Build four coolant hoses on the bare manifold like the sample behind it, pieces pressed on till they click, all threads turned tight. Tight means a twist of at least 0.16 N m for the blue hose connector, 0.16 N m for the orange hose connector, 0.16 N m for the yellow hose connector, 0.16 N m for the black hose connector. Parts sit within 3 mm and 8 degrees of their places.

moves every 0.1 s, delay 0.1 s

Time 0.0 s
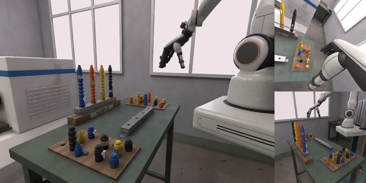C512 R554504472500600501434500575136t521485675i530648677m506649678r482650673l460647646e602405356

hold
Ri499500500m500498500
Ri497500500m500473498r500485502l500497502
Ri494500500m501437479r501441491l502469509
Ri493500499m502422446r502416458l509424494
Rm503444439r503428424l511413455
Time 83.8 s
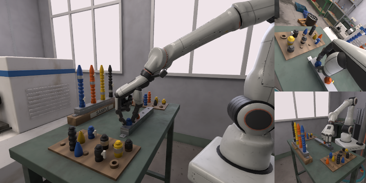C512 R489561386500600500400500493006t512547677i529585678m510562599r486558589l469558579e611457360

Rt512514496i496487496
Rt505500500i496500500
R501500500t503498500i499502500
Rt501496499i500504499
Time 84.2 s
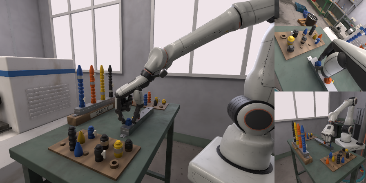C512 R489561386500600500400500493010t520543677i522588678m510562599r486558589l469558579e612457360

Rt498497499i503503499
Rt491500500i509500500
Rt485505500i514495500
Rt484509500i515491500
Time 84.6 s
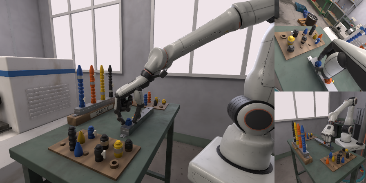C512 R489561386500600500400500493014t515541676i528590678m510562599r486558589l469558579e611457360

Rt490510500i509491500
Rt500511500i501490499
Rt508512499i494488497
Rt511512498i493487496
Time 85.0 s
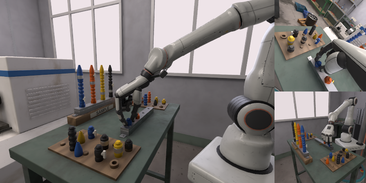C512 R489561386500600500400500493000t504552676i539580678m510562599r486558589l469558579e611457360

Rt511507499i494491497
Rt512506499
Rt513506499i495492496
Rt513508498i494491496
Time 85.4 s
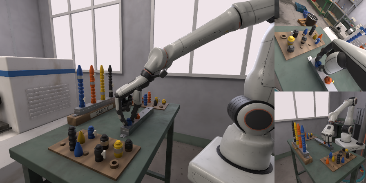C512 R489561386500600500400500493000t507551676i536581678m510562599r486558589l469558579e611457360

Rt514509497i493491495
Rt514510496i492490495
Rt514511496i493489495
Rt513513496i495487496
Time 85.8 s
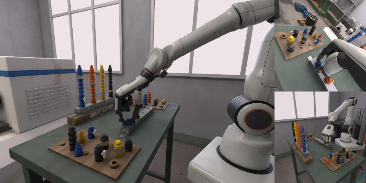C512 R489561386500600500400500493007t513546676i528586678m510562599r486558589l469558579e611457360

Ri498487496
Rt504499500i498501500
Rt502496499i499504499
Rt500496499i501504499
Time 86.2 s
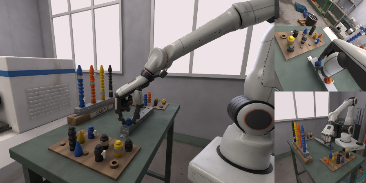C512 R489561386500600500400500493011t520543677i522588678m510562599r486558589l469558579e611457360

Rt494499500i506501500
Rt487503500i512497500
Rt483508500i515493500
Rt487509500i512491500
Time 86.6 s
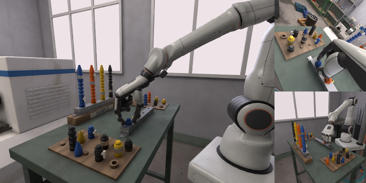C512 R489561386500600500400500493012t511542676i532589678m510562599r486558589l469558579e611457360

Rt496510500i504491499
Rt506512499i497489498
Rt510513498i493487496
Rt511507499i494490497
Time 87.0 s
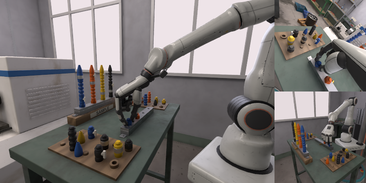C512 R489561386500600500400500493000t505553676i538579677m510562599r486558589l469558579e611457360

Rt511506499i495491497
Rt512507499i495491497
Rt513508498i494491496
Rt513508498i493491496
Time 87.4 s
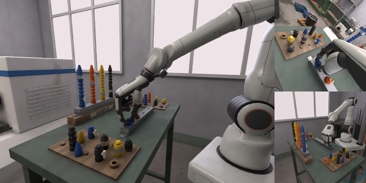C512 R489561386500600500400500493000t507550676i535581678m510562599r486558589l469558579e611457360

Rt514509497i493490495
Rt514511496i493489495
Rt513512496i494488495
Rt512514496
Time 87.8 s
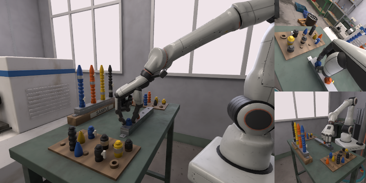C512 R489561386500600500400500493007t513546677i528585678m510562599r486558589l469558579e611457360

Rt505500500i497500500
Rt503497500i499503500
Rt502496499i500504499
Rt497498499i504502499
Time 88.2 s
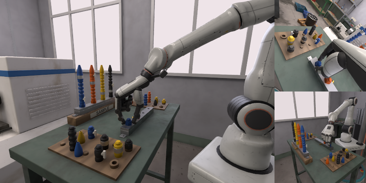C512 R489561386500600500400500493012t520542677i522589678m510562599r486558589l469558579e611457360

Rt489501500i510499500
Rt484506500i515495500
Rt484509500i514492500
Rt492510500i507491500
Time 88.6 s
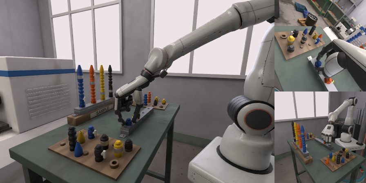C512 R489561386500600500400500493010t508544676i535587678m510562599r486558589l469558579e611457360

Rt502511499i499490498
Rt510513499i494487497
Rt511512498i494487496
Rt511507499i494491497
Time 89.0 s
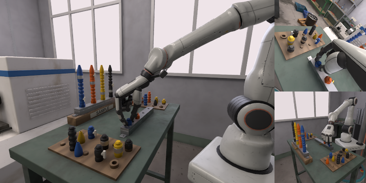C512 R489561386500600500400500493000t505553676i538579678m510562599r486558589l469558579e611457360

Rt512506499
Rt513506498i494492496
Rt513508498i493491496
Rt514509497i493491496
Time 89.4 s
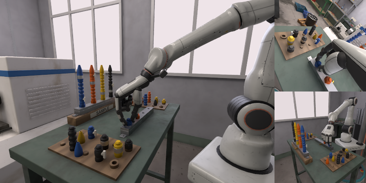C512 R489561386500600500400500493001t508549676i534582678m510562599r486558589l469558579e611457360

Rt514510497i493490496
Rt513512496i494488495
Rt512513496
Ri498487496
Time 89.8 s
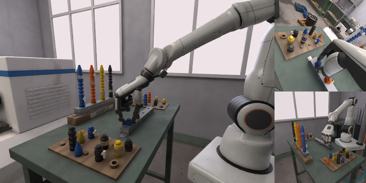C512 R489561386500600500400500493008t516544677i525586678m510562599r486558589l469558579e611457360

Rt504499499i499502499
Rt502496500i499504500
Rt499496500i501504500
Rt492499500i507501500
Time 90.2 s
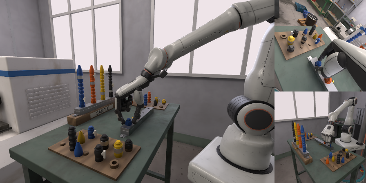C512 R489561386500600500400500493013t521542676i522590678m510562599r486558589l469558579e611457360

Rt486504500i514497500
Rt484508500i516492500
Rt489509500i511491500
Rt498510499i502490498
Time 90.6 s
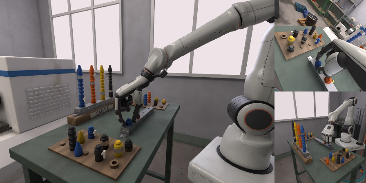C512 R489561386500600500400500493007t505546677i538585678m510562599r486558589l469558579e611457360

Rt507512499i495488497
Rt511513498i493487496
Rt511507499i494491497
Rt511507499
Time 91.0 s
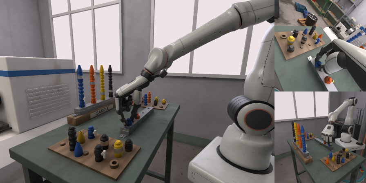C512 R489561386500600500400500493000t505553676i538579678m510562599r486558589l469558579e611457360

Rt512507499i494492497
Rt513508498i494491496
Rt513509497i493491496
Rt514510496i493490495
